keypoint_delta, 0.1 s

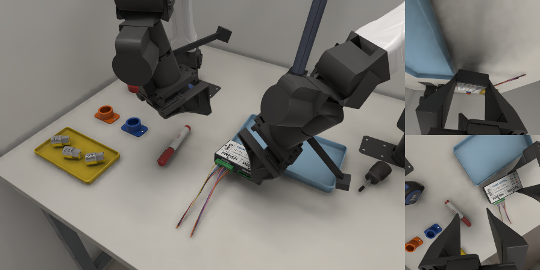R -8 370 494, 26 96 1, 59 -15 -80, 58. L 121 455 394, -50 81 30, -60 -7 -80, 60. Camera 511, 0 68 74, 100 0 0

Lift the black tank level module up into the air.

R509499488502499495497500503 L496476506506502510507511481
